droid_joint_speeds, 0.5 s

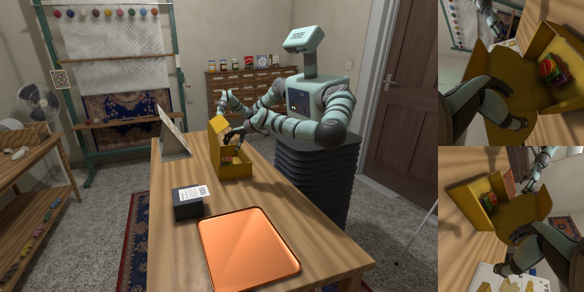R joints 28 42 0 121 88 -91 -21, 511 -231 176, 54 -7 -84, 27 96 9, 55, tips 13 5 104, 18 73 105, 4 73 105. L joints 66 63 -60 126 53 -59 30, 513 100 175, 55 8 -83, -37 91 -16, 55, tips 13 -5 104, 18 -73 105, 3 -73 105. Torso joints 217. Base. Camera 788 1000 576, -22 -90 -39, -96 26 -6

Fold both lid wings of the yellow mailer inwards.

[0.07, -0.01, 0.02, -0.12, 0.32, -0.04, -0.78, 0.36, 0.000, 0.003, 0.000, 0.000, 0.000, 0.000, 0.000, -0.002, 0.000, 0.16, 0.22, -0.20, -0.12, 0.30, 0.68, -1.18, 0.37, 0.000, -0.004, 0.000, 0.000, 0.003, 0.000, 0.000, 0.005, 0.000, 0.000, 0.000, 0.000, 0.000]
